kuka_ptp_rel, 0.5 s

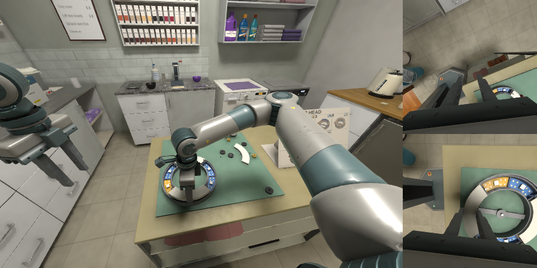R joints 94 24 -100 125 -89 80 21, 432 -50 906, -6 1 -100, 98 -18 -6, 39. L joints 116 55 -96 124 -69 95 -41, 471 273 1090, 0 0 -100, 94 -34 0, 44. Torso joints 681. Base. Camera 140 -21 1421, 78 -21 -60, -26 -97 0

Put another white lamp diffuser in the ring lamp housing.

R: PTP_REL {A1 -0.68, A2 -0.06, A3 -0.71, A4 -0.49, A5 -1.81, A6 -0.19, A7 -0.45}
R: GRIP(29.1)
L: PTP_REL {A1 -0.03, A2 -0.04, A3 -0.01, A4 -0.06, A5 -0.01, A6 0.00, A7 -0.03}
